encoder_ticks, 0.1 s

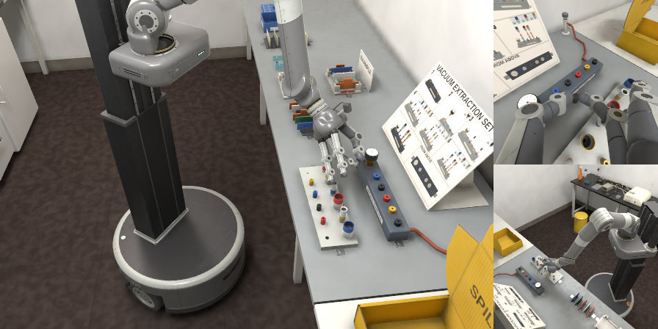R joints -35 57 -22 113 35 -40 113, 726 85 132, 79 -14 -59, -16 -99 3, 7, tips 0 -16 175, 30 106 172, 0 14 177, -30 105 172. Torso joints 909. Base. Camera 1005 -917 1006, -42 62 -67, 84 54 -3
1648,2697,1800,3334,2443,1591,3336,7,0,-16,175,30,106,172,0,14,177,-30,105,172,909,0,0,2048

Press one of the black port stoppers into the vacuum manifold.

1661,2741,1784,3227,2435,1671,3300,0,0,0,167,30,108,171,0,-13,163,-30,108,170,908,0,0,2048
